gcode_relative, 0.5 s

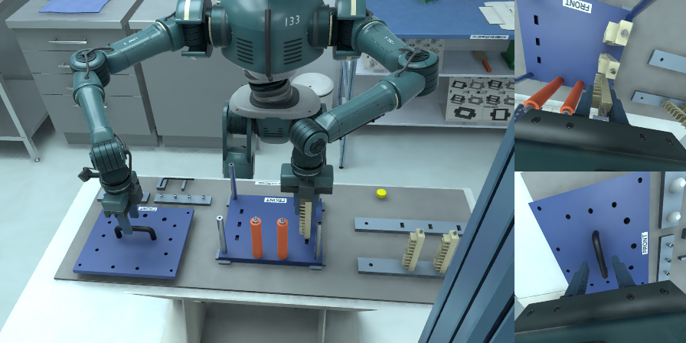R 547 -309 97, 0 0 -100, -100 0 0, 42. L 523 112 144, 0 1 -100, 1 100 1, 26. Base. Camera 1233 100 901, -74 -10 -67, -10 99 -4

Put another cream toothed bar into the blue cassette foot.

T2 G91 G1 X-0.4 Y0.2 Z-24.7 A-0.3 B-0.3 C0.1 S0.5
